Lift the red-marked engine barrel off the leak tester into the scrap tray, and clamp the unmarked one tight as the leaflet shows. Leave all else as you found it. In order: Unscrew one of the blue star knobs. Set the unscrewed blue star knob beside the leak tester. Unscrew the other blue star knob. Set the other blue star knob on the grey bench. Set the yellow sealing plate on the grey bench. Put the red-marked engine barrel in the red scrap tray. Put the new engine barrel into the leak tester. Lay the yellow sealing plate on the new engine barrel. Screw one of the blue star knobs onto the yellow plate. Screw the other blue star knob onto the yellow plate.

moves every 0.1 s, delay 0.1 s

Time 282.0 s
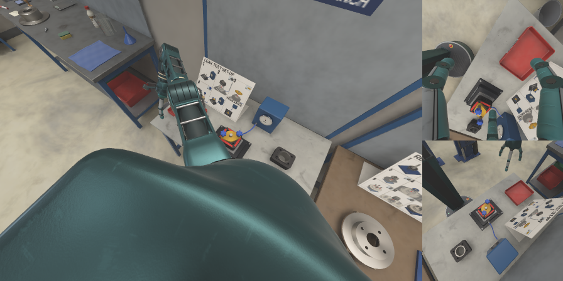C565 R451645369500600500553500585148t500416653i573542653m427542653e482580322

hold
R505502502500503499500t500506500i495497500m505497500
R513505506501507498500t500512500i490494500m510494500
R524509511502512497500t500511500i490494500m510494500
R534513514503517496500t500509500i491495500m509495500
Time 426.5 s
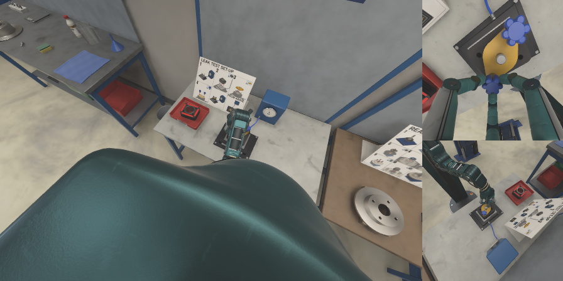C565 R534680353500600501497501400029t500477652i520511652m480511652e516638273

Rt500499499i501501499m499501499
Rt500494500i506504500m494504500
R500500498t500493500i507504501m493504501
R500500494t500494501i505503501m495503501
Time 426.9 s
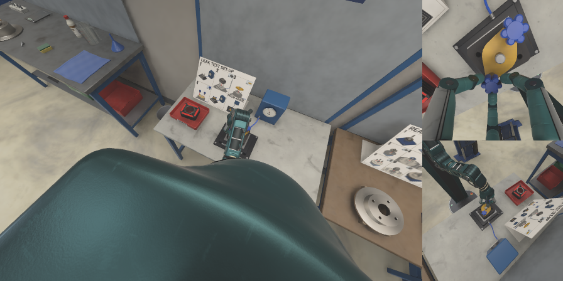C565 R534680352500600500496500400041t500470652i525514652m475514651e516638273

R503500491t500498501
R514500492500499500500
R520500497499497500500t500502500
R508501508499496500500t500504499
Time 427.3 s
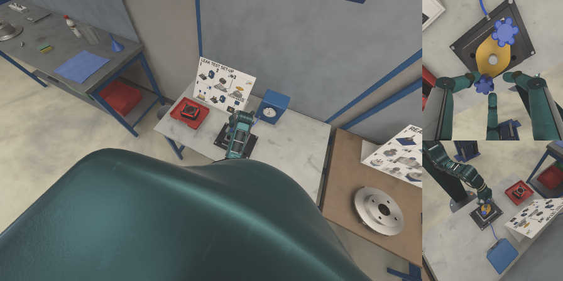C565 R539680350500600500499500400047t500466653i527515652m474515652e518638271

R492500519500496500500
R485500526500496500500t500501500
R485499524501496500500
R488499504501497499500
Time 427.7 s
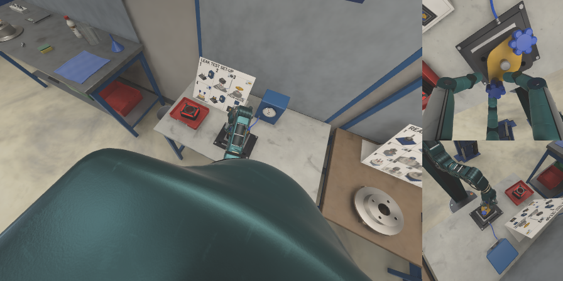C565 R534680359500600500505500400046t500469653i527515652m472516652e518635279

R489500482500497500500m502499500
R488500472500496500500
R488500473500496501500
R503500487500496501500
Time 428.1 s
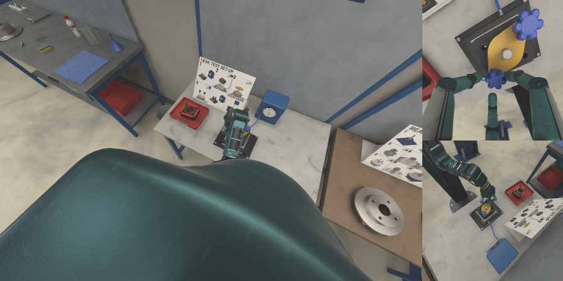C565 R528680350500600500511500401046t500469653i528516653m473515652e514639270

R521500502500496500500
R530501506499497500500
R530502505499497500500
R510501508500496500500
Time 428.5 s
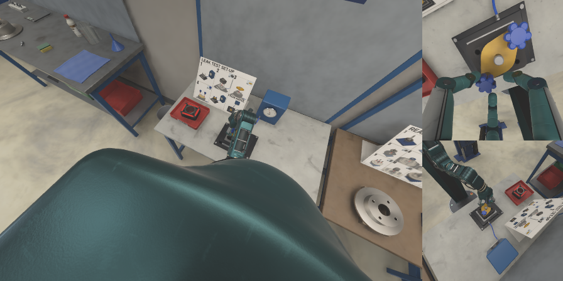C565 R539681350500600500517500401047t500467653i527516652m473515652e520637272

R489499515500496500500t500502499
R480499521500497499500
R480499522501497499500
R486500503501496500500t500499500
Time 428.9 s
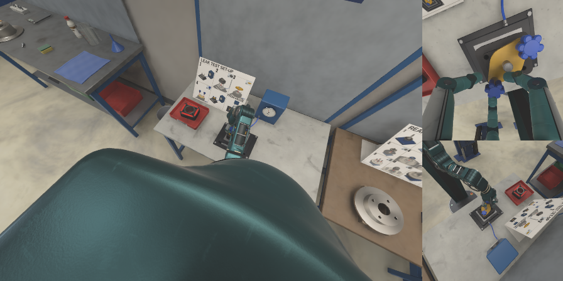C565 R533680359500600500522500402046t500469652i527516652m472516653e519635280

R493501481500496500500
R494500470500497501500
R493500471500497501500
R505500487500496500500i497498500
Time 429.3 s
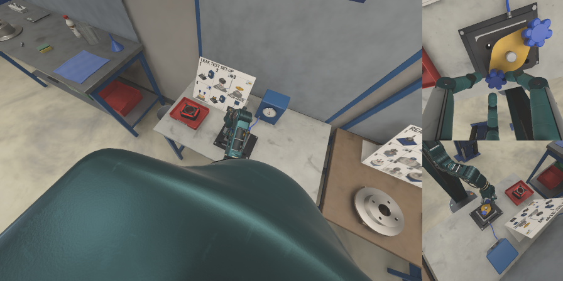C565 R529681350500600500527501404048t500469652i529517653m473516653e516638272

R520500505499496500500
R528501512499497500500
R528502511499497500500t500503500
R509501510500496500500
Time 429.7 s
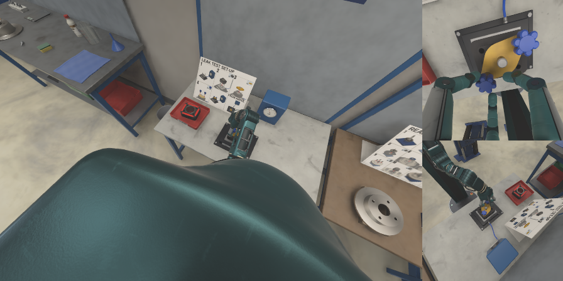C565 R539681351500600500533500406047t500467653i527515653m473516653e522636274

R487499513501496500500
R476498517500497500500
R476498518500497500500
R486500501500496499500
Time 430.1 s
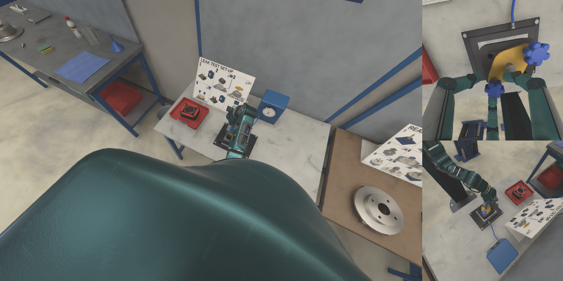C565 R532680359500600500539500408046t500469653i527515653m472516653e520634281

R496502481500496500500
R499501469500497501500
R498500469500497501500i498499499
R507499488500496500500
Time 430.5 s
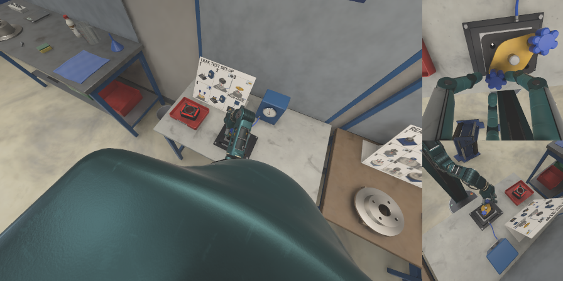C565 R530681348500600500544500410046t500469653i528516653m473516653e517638271

R518500508500496500500
R526502517499497500500
R527502516499497500500t500502499
R507501512500497500500
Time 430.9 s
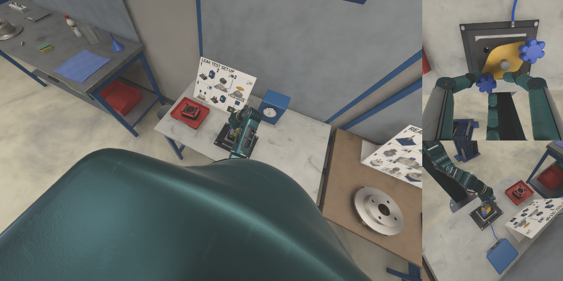C565 R540681352500600499549500413046t500468653i527516652m473516653e524635277

R484499510501496500500t500502499
R473498512501496500500
R473498513500497500500t500499500
R486500499500497499500t500499500
